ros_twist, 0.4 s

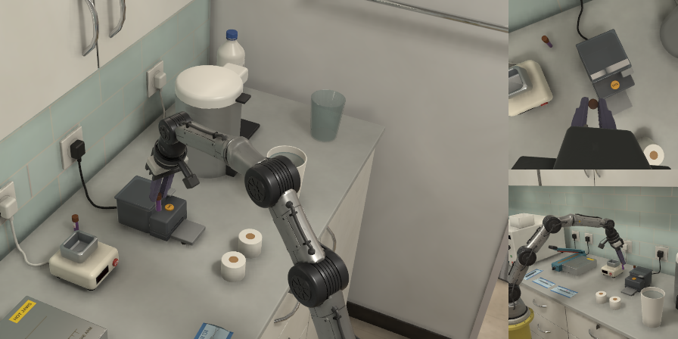R 545 -262 157, 30 -17 -94, -49 -87 0, 15. Camera -159 891 1222, 31 -75 -59, -91 -42 6

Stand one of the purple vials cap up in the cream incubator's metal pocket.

twist: {linear: {x: 0.152, y: 0.176, z: -0.003}, angular: {x: -0.01, y: 0.00, z: 0.26}}
gripper: {position: 0.012}
